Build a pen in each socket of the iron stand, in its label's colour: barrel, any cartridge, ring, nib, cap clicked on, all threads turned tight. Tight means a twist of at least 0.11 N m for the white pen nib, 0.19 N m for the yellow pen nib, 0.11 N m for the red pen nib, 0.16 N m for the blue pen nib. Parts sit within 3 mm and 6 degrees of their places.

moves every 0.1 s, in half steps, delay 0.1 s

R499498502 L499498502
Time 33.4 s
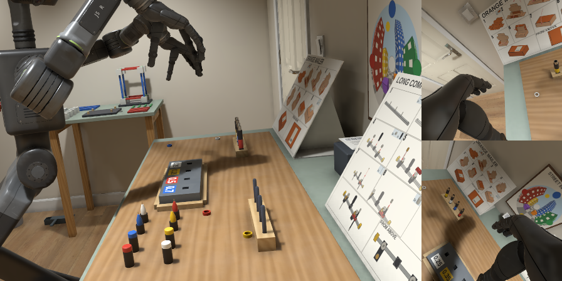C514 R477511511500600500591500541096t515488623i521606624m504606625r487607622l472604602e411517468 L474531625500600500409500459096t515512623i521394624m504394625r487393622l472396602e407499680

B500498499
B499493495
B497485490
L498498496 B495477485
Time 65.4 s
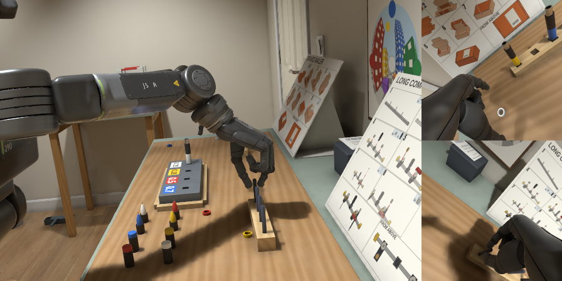C514 R514571449500600500600500500001t515535624i516558626m506544574r490541566l478539559e430516397 L498580613500600500400500500072t515513623i515394624m507456574r490460566l478460559e396534629

Rt500505500i501494500
Rt500503498i500496498
Rt501505498i501493497m500500497r500500497l501500498
R498488499
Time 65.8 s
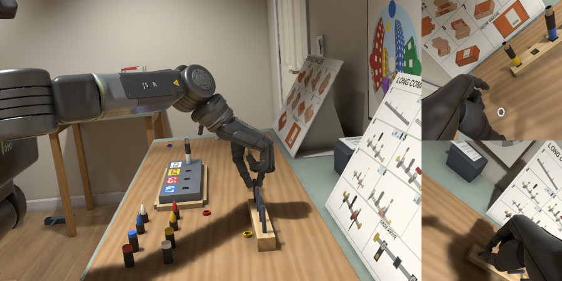C514 R514571449500600500600500500000t515536625i516555626m506544574r490541566l478539559e430516397 L498580613500600500400500500072t515513623i515394624m507456574r490460566l478460559e396534629

R498456499t501509498i501492498m500500497r500500497l501500497
R497422500m500500497r500500497
R493400505t501508498m500500497r500500497l500500498
R489396517
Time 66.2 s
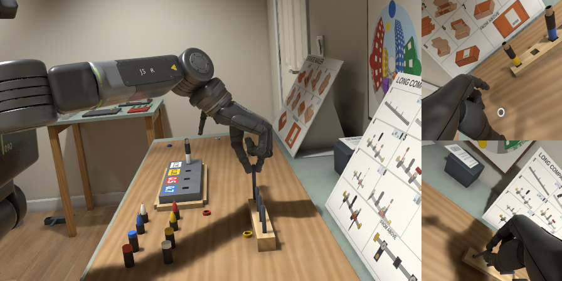C514 R514561450500600500600500500000t515537625i516555626m506544569r490540562l479539556e429513397 L498580613500600500400500500072t515513623i515394624m507456574r490460566l478460559e396534629

R481404536m500500497r500501498l500501498e500448526
R469420557e505452532 Le506496499
R460450578e508466535
R453474593e513472541
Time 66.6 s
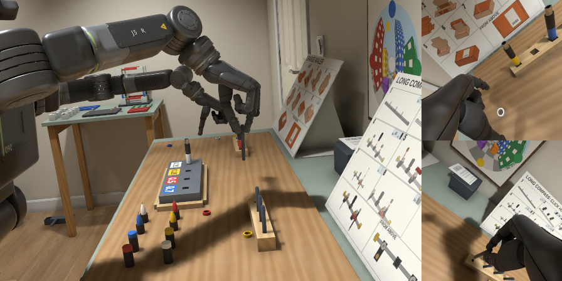C514 R510543459500600500600500500000t515537625i516555626m506544566r490541560l479540554e429504401 L498580613500600500400500500072t515513623i515394624m507456574r490460566l478460559e396534629

R450494598
R451498596
R451502596
R451502596
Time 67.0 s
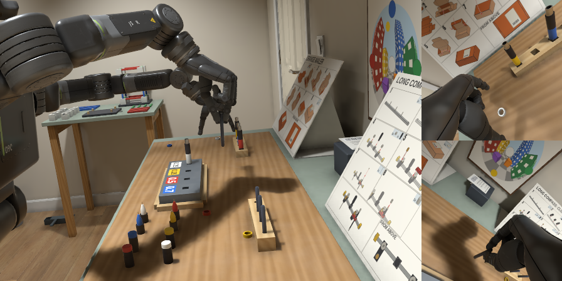C514 R500541479500600500600500500000t515537625i516555626m507544566r490541559l479540554e432499410 L498580613500600500400500500072t515513623i515394624m507456574r490460566l478460559e396534629

R450502598e516480567
R450502598e514478572
R451502596e512484574
R451500596e511488578
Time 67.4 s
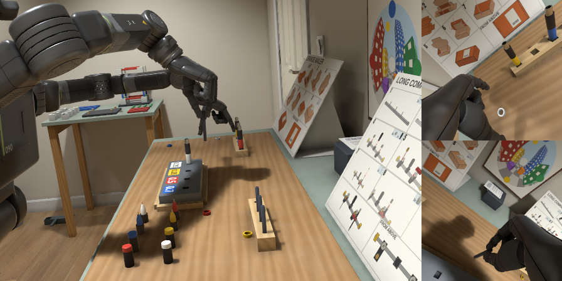C514 R490542499500600500600500500000t515537625i516555626m507544566r490541559l479540554e435495423 L498580613500600500400500500072t515513623i515394624m507456574r490460566l478460559e396534629

R451502596e508488583
R454502589
R463508568
R475510544
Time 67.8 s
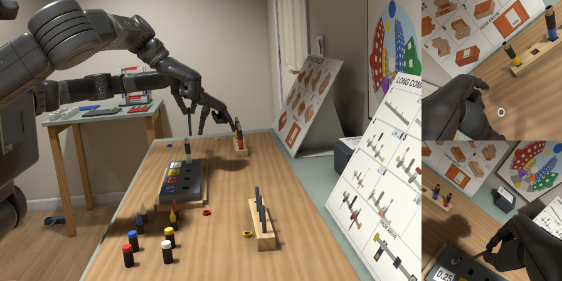C514 R480543519500600500600500500000t515537625i516555626m507544566r490541559l479540554e437493439 L498580613500600500400500500072t515513623i515394624m507456574r490460566l478460559e396534629

R488506518
hold
hold
hold
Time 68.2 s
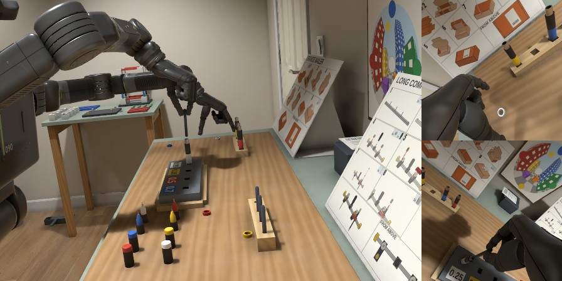C514 R478545523500600500600500500000t515537625i516555626m507544566r490541559l479540554e437493444 L498580613500600500400500500072t515513623i515394624m507456574r490460566l478460559e397534629

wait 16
R497498497
R493500497501500496500
R490502497503500493500
R493504497
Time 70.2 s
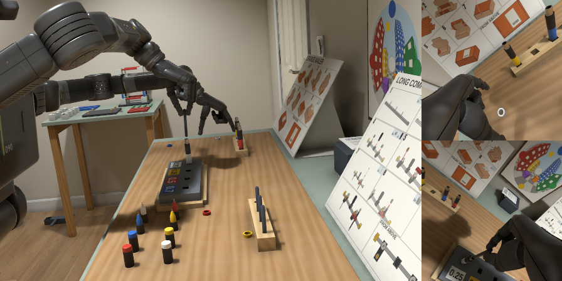C514 R478545523501600500600499500000t515537625i516555626m507544566r490541559l479540554e437493444 L498580613500600500400500500072t515513623i515394624m507456574r490460566l478460559e396534629

R497508497
R498510499
R498510499
R497506497
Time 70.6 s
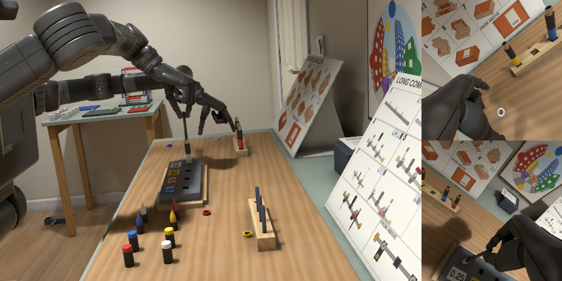C514 R478547522503600501600497500000t515537625i516555626m507544566r490541559l479540554e437494443 L498580613500600500400500500072t515513623i515394624m507456574r490460566l478460559e397534629

hold
R497498497
hold
hold
